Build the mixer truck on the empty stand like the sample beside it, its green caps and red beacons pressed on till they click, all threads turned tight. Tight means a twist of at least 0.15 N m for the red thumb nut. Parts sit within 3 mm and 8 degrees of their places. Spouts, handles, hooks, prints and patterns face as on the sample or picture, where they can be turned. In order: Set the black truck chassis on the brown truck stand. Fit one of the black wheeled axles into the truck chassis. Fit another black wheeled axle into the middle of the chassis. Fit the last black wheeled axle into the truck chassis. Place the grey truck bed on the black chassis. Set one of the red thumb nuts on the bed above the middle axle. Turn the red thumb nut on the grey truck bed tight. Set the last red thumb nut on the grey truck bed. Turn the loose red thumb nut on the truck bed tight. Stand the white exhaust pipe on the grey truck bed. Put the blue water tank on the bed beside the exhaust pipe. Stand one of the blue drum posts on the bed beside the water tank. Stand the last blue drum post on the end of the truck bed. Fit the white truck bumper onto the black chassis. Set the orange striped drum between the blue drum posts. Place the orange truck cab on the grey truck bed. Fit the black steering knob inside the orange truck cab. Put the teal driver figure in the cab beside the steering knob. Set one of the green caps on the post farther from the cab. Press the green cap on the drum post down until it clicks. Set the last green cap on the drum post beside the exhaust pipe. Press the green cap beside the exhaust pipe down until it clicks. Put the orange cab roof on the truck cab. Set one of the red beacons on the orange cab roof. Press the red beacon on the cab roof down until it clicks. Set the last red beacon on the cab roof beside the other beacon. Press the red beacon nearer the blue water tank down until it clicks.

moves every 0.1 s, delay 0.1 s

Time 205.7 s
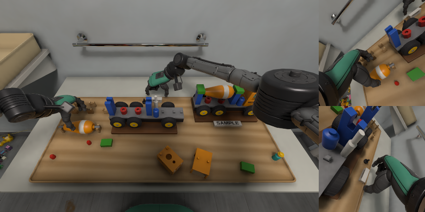C552 R496625368501599514400500507048t515503624i515590625m506543574r490541566l479539559e562553295 L420614325500600500500500400074t515498625i524409625m506408626r490459566l478461560e373537236 E500543

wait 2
R500500500
L500500500
hold
R499504499500499500500
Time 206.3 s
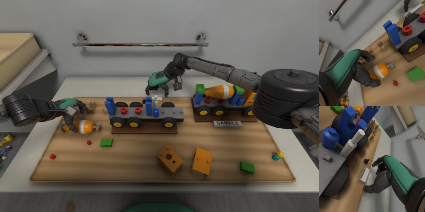C552 R496625368501599514400500507048t515503624i515590625m506543574r490541566l479539559e562553295 L420617325500600500500500400074t515498625i524409625m506408626r490459566l478461560e373538237 E500543

R499512497499498499500
R498517496498498499500t500507500i500494500
R499517497t500512500i500488500
R500512498t500513500i500487500
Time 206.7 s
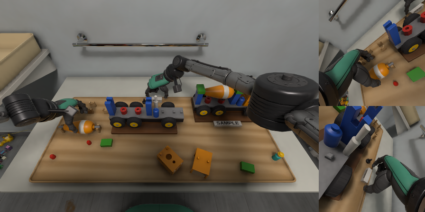C552 R496630367501599512400500504043t515506624i515587625m506543574r490541566l479539559e558556294 L420617325500600500500500400074t515498625i524409625m506408626r490459566l478461560e373538237 E500543

R501505500t500501500i500499500
Rt501509499i501492499m500500499r500500499l500500499
Rt502520497i503480497m500500497r500500497l500500497
Rt503532493i504468492l501500497
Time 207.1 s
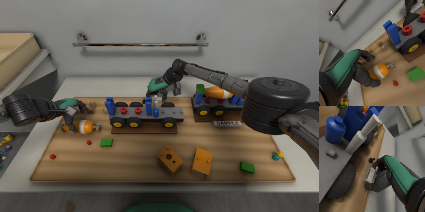C552 R496632367501599512400500504034t515513624i515580625m506543574r490541566l479539559e557557294 L420617325500600500500500400074t515498625i524409625m506408626r490459566l478461560e373538237 E500543

Rt502530493m500500497r500500497
Rt503533492i503468492m500500497r500500497l501501498
Rm500500497l501501498
Rm500500497r500500497l500500498
